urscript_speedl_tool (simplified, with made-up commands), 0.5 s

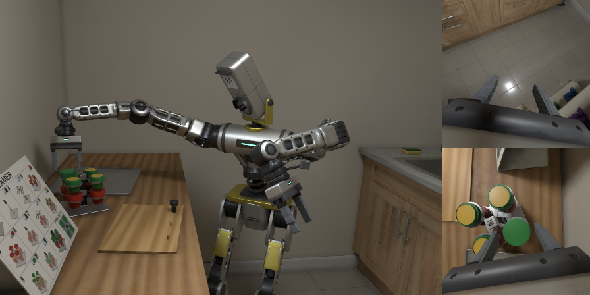R -571 452 1391, 11 94 -33, -95 0 -32, 74. L 230 428 927, 49 81 -32, -55 0 -83, 72. Base. Camera 607, 1 24 97, 100 -4 0

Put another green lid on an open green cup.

right: speedl(in_tool([-0.001, -0.005, -0.057, -0.03, 0.00, 0.10]), a=5)
right: rq_move(84)
left: speedl(in_tool([0.000, 0.000, 0.000, 0.00, 0.00, 0.00]), a=5)
left: rq_move(89)
set_base([0.000, 0.000, 0.000])
